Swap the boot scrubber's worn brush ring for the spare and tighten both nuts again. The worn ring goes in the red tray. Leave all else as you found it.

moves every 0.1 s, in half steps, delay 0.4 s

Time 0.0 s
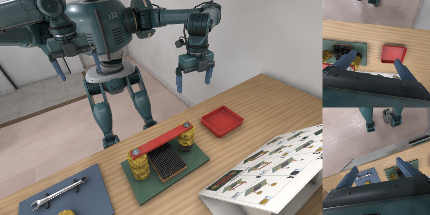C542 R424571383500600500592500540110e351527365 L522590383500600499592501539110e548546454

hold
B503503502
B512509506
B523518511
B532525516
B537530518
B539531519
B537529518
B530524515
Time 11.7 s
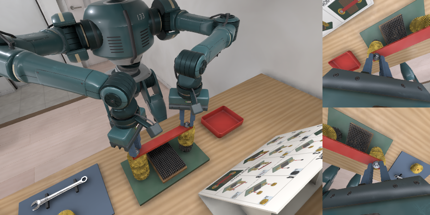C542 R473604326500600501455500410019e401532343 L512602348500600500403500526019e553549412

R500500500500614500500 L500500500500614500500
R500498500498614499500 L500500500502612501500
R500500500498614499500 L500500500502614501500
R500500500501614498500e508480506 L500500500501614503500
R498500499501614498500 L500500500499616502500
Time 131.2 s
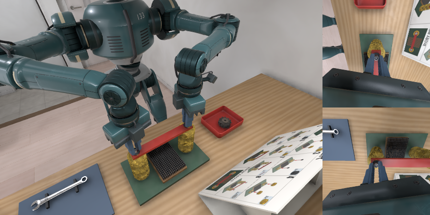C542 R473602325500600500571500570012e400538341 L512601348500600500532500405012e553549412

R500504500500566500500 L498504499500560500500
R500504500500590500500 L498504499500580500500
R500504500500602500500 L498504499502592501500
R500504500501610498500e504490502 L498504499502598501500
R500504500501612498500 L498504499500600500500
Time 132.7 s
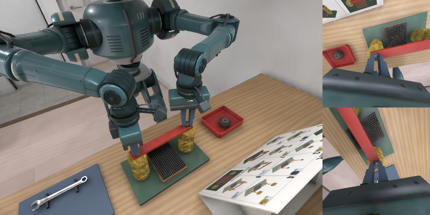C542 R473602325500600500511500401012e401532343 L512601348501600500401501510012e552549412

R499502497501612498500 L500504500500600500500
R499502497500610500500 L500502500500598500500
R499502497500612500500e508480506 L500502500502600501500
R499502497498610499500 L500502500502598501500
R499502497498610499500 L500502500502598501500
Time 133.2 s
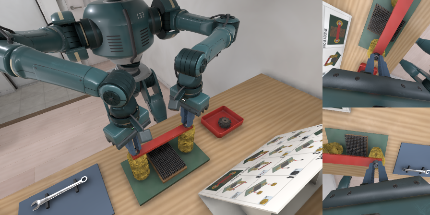C542 R473603325501600500423501437012e402529343 L512601348500600499445501584012e553549412

R499502497500610500500 L500502500500598500500
R499502497500610500500 L500502500500598500500
R499502497500608500500 L500502500502596501500
R499502497499610497500e510480507 L500502500502598501500
R499502497499608497500 L500502500500596500500
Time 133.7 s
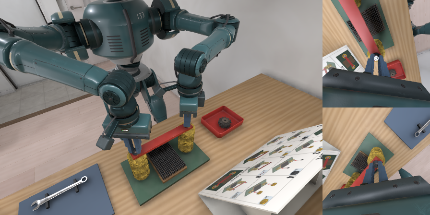C542 R473603325500600500405500531012e403525345 L512601348500600499532501595012e553549412

R499502497500598500500 L498502499500586500500
R499502497500582500500 L498502499503574499500
R499502497500550500500 L500502500503544499500
L500502500500518500500
hold
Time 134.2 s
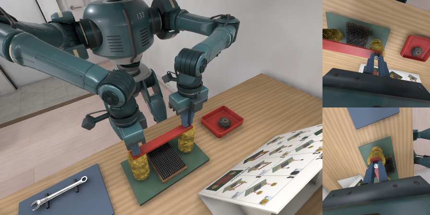C542 R473603325500600500471500596012e405520346 L512601348500600499592500539012e553549412

hold
R499502497498494499510 L498502499500492500510
R499502497500482500507 L498502499500482500507
R501500498500456500500 L500502500500456500500
R502498501499430502500 L500500500500430500500
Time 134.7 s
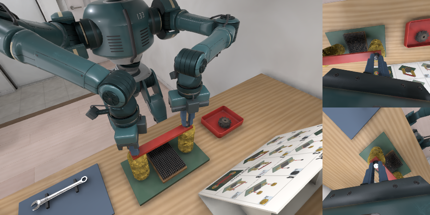C542 R473603325500600500493500600012e406519347 L512601348500600500598500519012e553549412

R501500503499406502500 L500500500500406500500
R500502500499392502500 L500500500500394500500
R500500500500388500500 L501500498498388499500
R500500500502386501500e496512496 L501500498498386499500
R500500500499386502500 L500500500500384500500
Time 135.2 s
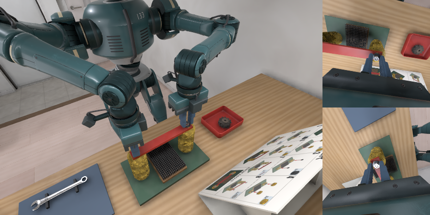C542 R473603325500600500448500585019e405522346 L512602348500600500578500562019e553550412

R500502500499386502500 L500500500500384500500
R500502500499384502500e496514496 L500500500500384500500e500492500
R500500500499386502500 L500500500498386499500
R500500500502386501500 L502500501498386499500
R500500500502384501500 L500500500500386500500
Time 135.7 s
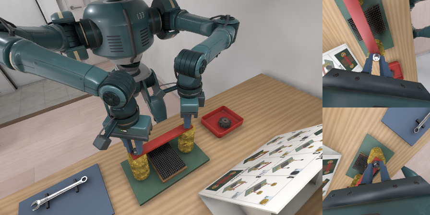C542 R473603325500600500400500500019e403526344 L512602348500600500486500599019e553550412

R500500500500386500500 L500500500500386500500
R500500500499386502500 L500500500500384500500
R500500500499386502500 L500500500500386500500
R500500500500384500500e496508498 L500500500500384500500
R500500500502386501500 L500500500501386498500
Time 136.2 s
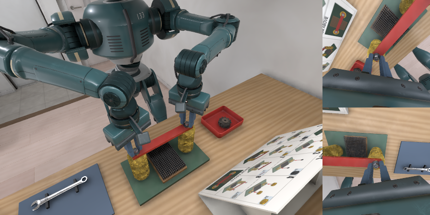C542 R473603325500600500450500413019e402530343 L512602348500600500408500539019e553549412

R500500500501386503500 L500500500499386497500
R500502500499386502500 L500500500498386499500
R500502500500384500500e496508498 L500500500498386499500
R499500502500386500500 L500500500500386500500
R500500500499386502500 L500500500500384500500
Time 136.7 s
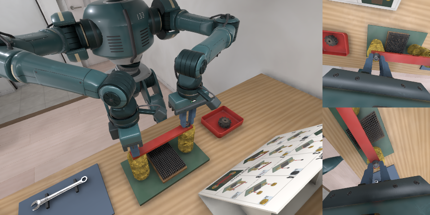C542 R473603325500600500539500408019e401533342 L512602348500600500414500449019e553549412

R500500500501386503500 L500500500500386500500
R500500500501386503500 L500500500500388500500
R500500500500396500500e498504499 L500500500500398500500
R500502500500414500481 L499500502500414500481
L500500500500454500500
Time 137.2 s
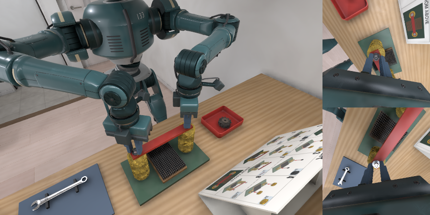C542 R473603325500600500600500498019e400536342 L512602348500600500511500401019e553549412

R500500500500498500500 L500500500500496500500
R500500500500538500500 L500500500500538500500
R500500500500570500500 L500500500500570500500
R500500500500594500500 L500500500500594500500
R500500500500608500500e504490502 L500500500500608500500
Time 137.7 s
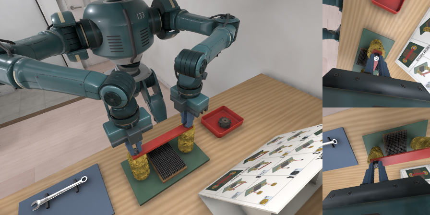C542 R473603325500600500586500551012e400537342 L512602348500600500562500421012e553549412

R500500500501614498500 L500500500500614500500
R500500500499616497500 L500500500502616501500
R500500500499614497500e501486503 L500500500502616501500
R500500500500612500500 L500500500500614500500
R500500500500614500500 L500500500500614500500
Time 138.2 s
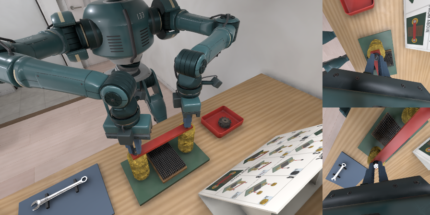C542 R473603325500600500596500471012e401535342 L512602348500600500484500401012e553549412

R500500500498614499500 L500500500500614500500
R500500500499616497500e503484504 L500500500500614500500
R501500498499614497500 L498500499502614501500
R501500498498614499500 L498500499502614501500
R501500498498616499500 L498500499502616501500
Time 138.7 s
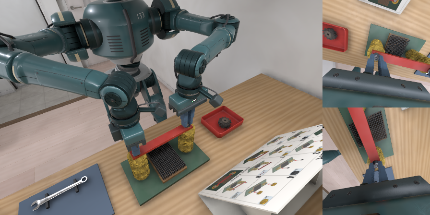C542 R473603325499600500524500403012e401533342 L512602348500600500407500464012e553549412

R501500498499616497500 L498500499499616502500
R501500498499614497500 L498500499501614503500
R501498498499614497500e506482505 L498500499502614501500
R499498497500616500500 L498500499502616501500
R499498497500614500500 L498500499499616502500
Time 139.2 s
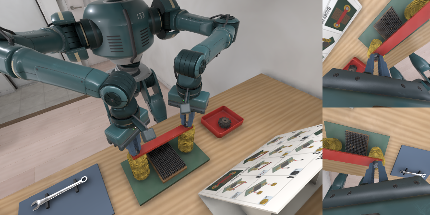C542 R473603325500600500428500430012e402530343 L512602348501600500421501562012e553549412

R499498497499614497500 L498500499501614503500
R499498497498614499500 L498500499502614501500
R499498497498616499500e510478507 L498500499500614500500
R499498497498616499500 L498500499500614500500
R499498497498612499500 L498500499502612501500
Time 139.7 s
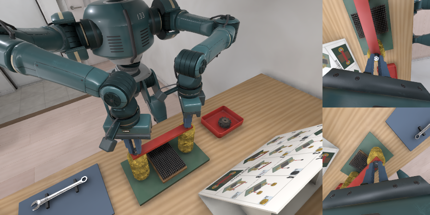C542 R473603325500600500403500526012e403526344 L512602348500600500513500599012e553550412

R499498497499602497500 L498500499502604501500
R499498497499586497500 L500500500500586500500
R499498497500552500500 L500500500500552500500
R499498497500520500500 L500500500500520500500
hold
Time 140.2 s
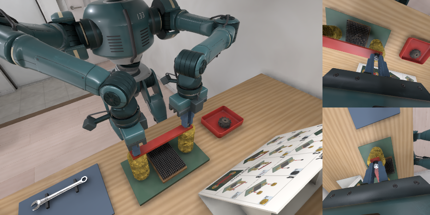C542 R473603325500600500470500595012e405521346 L512602348500600500591500542012e553550412

hold
R499498497500492500510 L498500499500494500510
R499498497500482500507 L498500499500482500507
R499498497499456502500 L500500500500456500500
R500500500499430502500e496506498 L502500501500430500500
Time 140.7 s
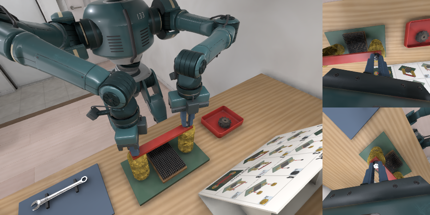C542 R473603325500600500494500600012e406520346 L512602348500600500598500520012e553550412

R500500500499406502500 L502500501500406500500
R499500502500392500500 L500500500500394500500
R499502502502388501500 L500500500498388499500
R500502500499386502500 L500500500498386499500
R500500500499386502500 L500500500498386499500
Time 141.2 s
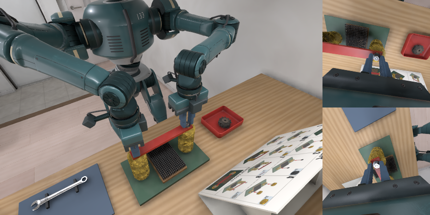C542 R473603325500600500448500585019e405522346 L512602348500600500578500563019e553550412

R500500500499384502500e495508497 L500500500500384500500e500494500
R500500500499386502500 L500500500500386500500
R502500501502386501500 L500500500500386500500
R500502500502386501500 L500500500498386499500
R498502499499386502500 L500500500498384499500
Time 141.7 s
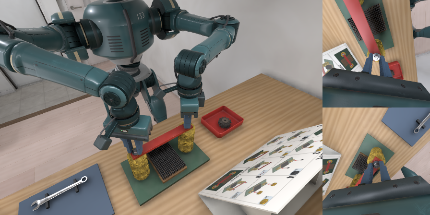C542 R473603325500600500400500499019e403527344 L512602348500600500487500599019e553550412

R499500502499386502500 L500500500500386500500
R500498500500386500500e496508498 L500500500500388500500
R500500500502386501500 L500500500500386500500
R500500500499386502500 L500500500498386499500
R500500500499386502500 L500500500498384499500
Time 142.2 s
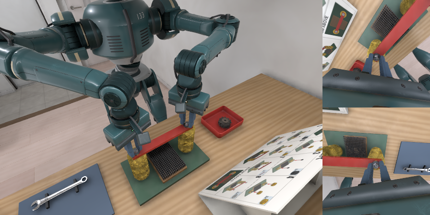C542 R473603325500600500449500414019e402531343 L512602348500600500408500539019e553549412

R500500500502384501500 L500500500500384500500
R500502500502386501500e501506498 L500500500500386500500
R500502500499386502500 L500500500500386500500
R502500501499384502500 L499500502500386500500
R500500500502386501500 L500500500500386500500
